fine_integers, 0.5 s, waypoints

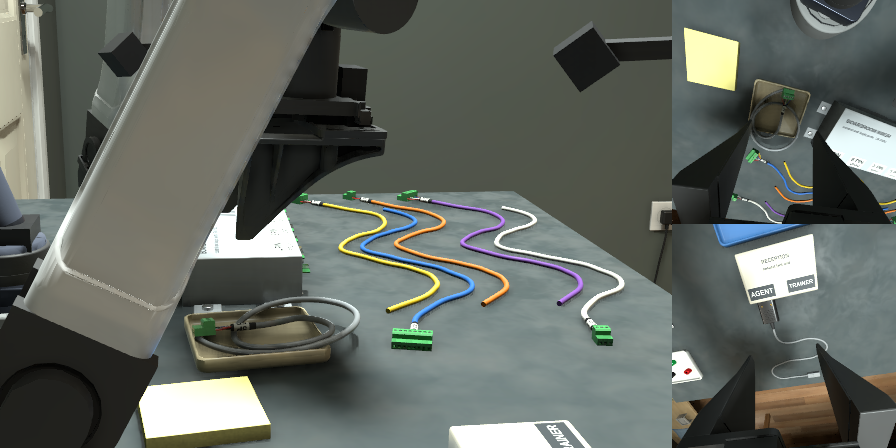R 400 -298 927, -4 -2 -100, 1 100 -2, 75. L 168 -1 907, -6 1 -100, -17 99 2, 75. Camera 143 -694 1073, 14 96 -25, 99 -14 1
39962,-29812,92670,-105,-31004,248,7500,16764,-87,90745,2605,-30697,-273,7475

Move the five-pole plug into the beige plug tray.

39960,-29803,92664,-102,-31002,248,7500,16763,-87,90945,2605,-30697,-273,7471
